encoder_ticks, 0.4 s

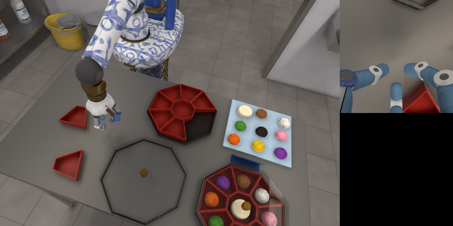R joints -35 46 -37 83 30 61 48, 589 109 73, 1 0 -100, 55 -83 0, 25, tips 0 -20 146, 18 10 146, -17 10 146. Torso joints 534. Base. Camera 929 418 757, -55 -11 -83, -30 95 7
1655,2576,1632,2987,2389,2737,2597,25,0,-20,146,18,10,146,-17,10,146,534,0,0,2048

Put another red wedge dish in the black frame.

1778,2587,1641,2964,2379,2740,2481,26,0,-21,146,18,11,146,-18,10,146,534,0,0,2048
